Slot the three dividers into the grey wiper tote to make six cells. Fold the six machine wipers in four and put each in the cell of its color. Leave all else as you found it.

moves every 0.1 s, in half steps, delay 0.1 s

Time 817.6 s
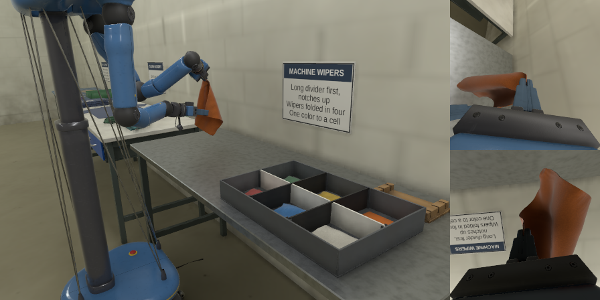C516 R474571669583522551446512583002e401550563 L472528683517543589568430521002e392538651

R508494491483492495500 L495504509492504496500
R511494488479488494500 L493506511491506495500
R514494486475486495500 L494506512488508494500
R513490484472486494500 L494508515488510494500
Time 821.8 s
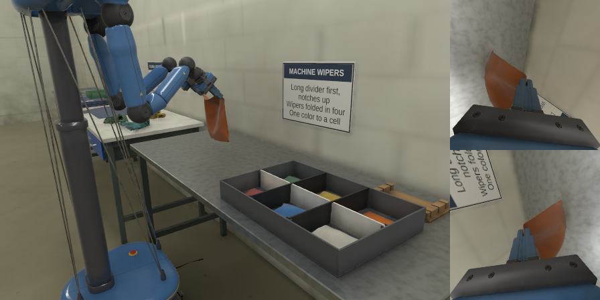C516 R492550650561569539440572466002e409550577 L468550694564569532561428534002e362550665

B493501466
B491502458
B489502450
B488503444
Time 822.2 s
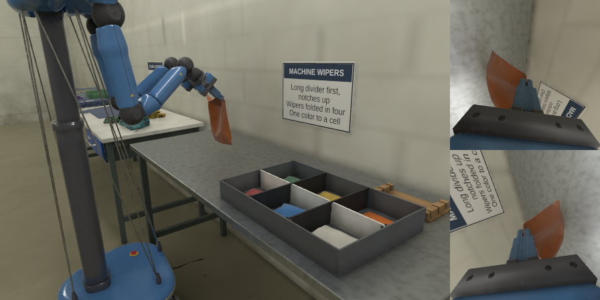C516 R493550631566569531436572474002e401550570 L474550678568569524564428526002e366550663

B488503438
B487503433
B485503428
B484503425
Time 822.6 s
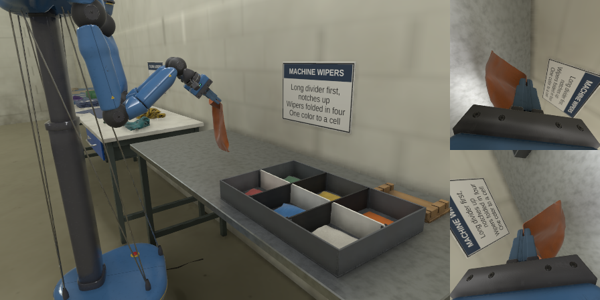C516 R489550602571569517432572488002e387550560 L480550651571569510568428513002e371550659

B484504422
B484504420
L498498501 B484504420
B484504420
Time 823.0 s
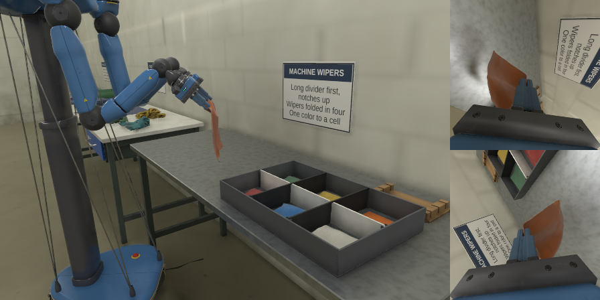C516 R477549568573569499431573504002e367550553 L480549618572569492569428496002e376550652

B484504421
B485503424
B485503427
B486503430
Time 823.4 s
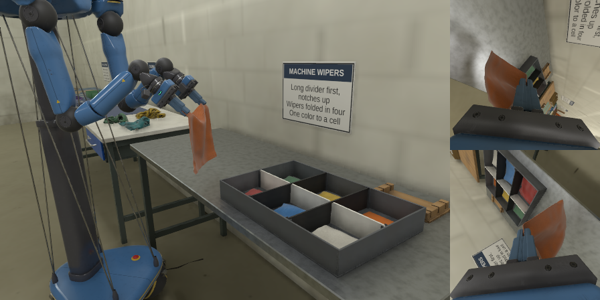C516 R457549539570569482434572520002e348550550 L473549587568569476566428479002e380550645

B487503435
B488503441
B489502448
B491502454
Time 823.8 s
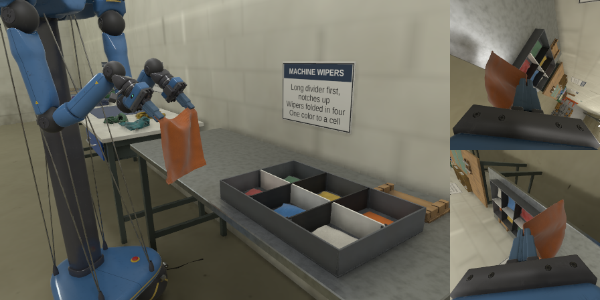C516 R438549521566569469439573532002e332550552 L462549565562569463561428467002e381550639

B492501462
B494501470
B496501479
B497501487
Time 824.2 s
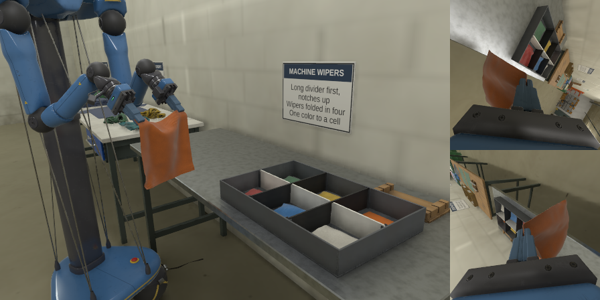C516 R426549512562569463443573538002e324550554 L454549554558569458558428462002e381550636

hold
hold
hold
hold
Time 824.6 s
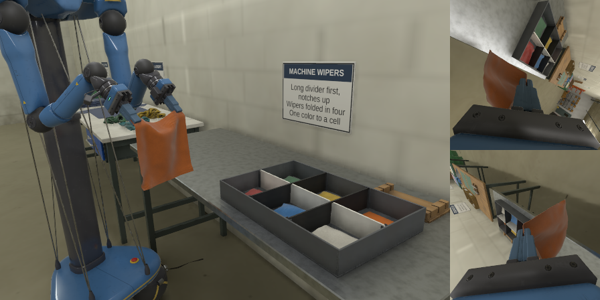C516 R425549512562569462443572538002e323550554 L454549554558569457558428461002e381550636

hold
hold
hold
hold
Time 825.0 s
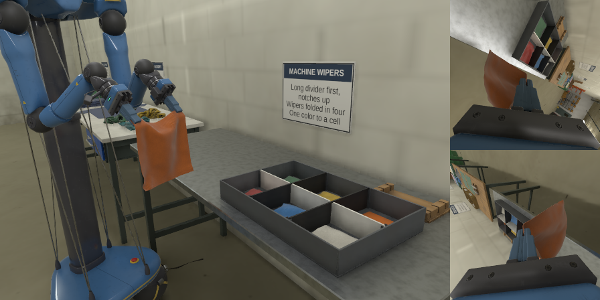C516 R425549512562569462443572539002e323550554 L454549554558569457558428461002e381550636

hold
hold
hold
R501500504 L501500504
R500500510501502502500 L505500509501502502500
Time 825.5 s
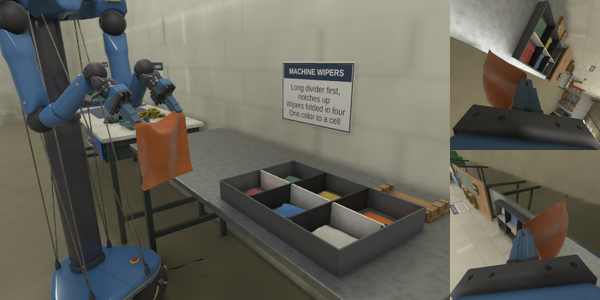C516 R425549512562569462443572539002e323550554 L454549554558569457558428461002e381550636

R501502517501504502500 L507500512501504502500
R503502523503506500500 L510502515501506502500
R503502526504506502500 L513504523504506502500
R504502530504506502500 L514504527504506502500
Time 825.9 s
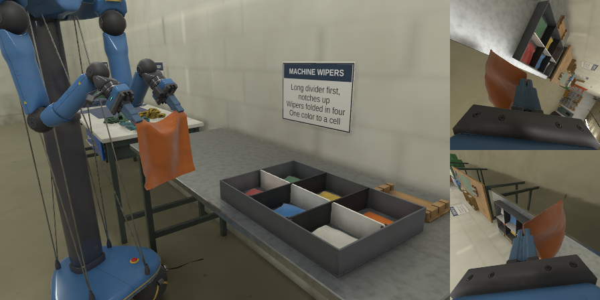C516 R426550516560570461444571541002e324550555 L456550557555571456557429458002e381550637

R505504537505508503500 L517504530503508503500
R504506543504510505500 L521504532504510505500
R506506549505510506500 L523504538507512505500
R507506553507510505500 L524504539507512505500
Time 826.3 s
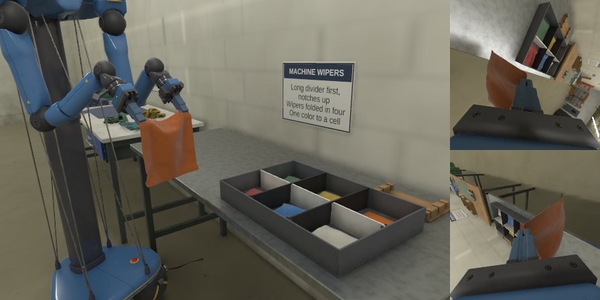C516 R427551525555573460444568547002e327550556 L460551564550573454556432452002e382550638

R509506555507512505500 L526506541504512505500
R507506553507512505500 L526508541504512505500
R507506553507510505500 L523506541507512505500
R507506556507510505500 L523506541507512505500
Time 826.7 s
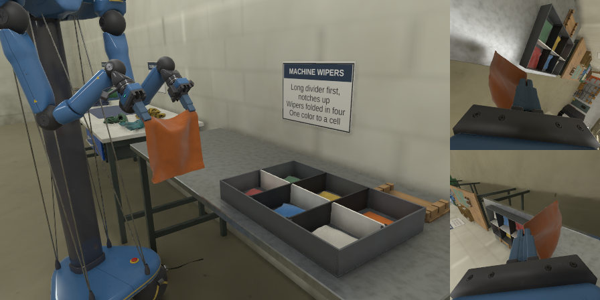C516 R429552537549577459447564555002e332549558 L466552573543577453554436445002e385550639

R509506555507512505500 L524506539507512505500
R509506555507512505500 L524504539507512505500
R509506555507512505500 L524506539507512505500
R507506553507510505500 L524506539504512505500
